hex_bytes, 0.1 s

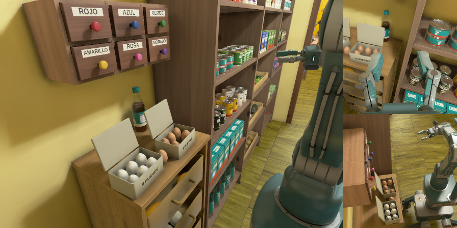R 342 110 638, -93 7 37, 35 -20 92, 43. Camera 429, -2 42 91, 100 4 0

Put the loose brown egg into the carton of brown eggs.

75282382E8EA821817636
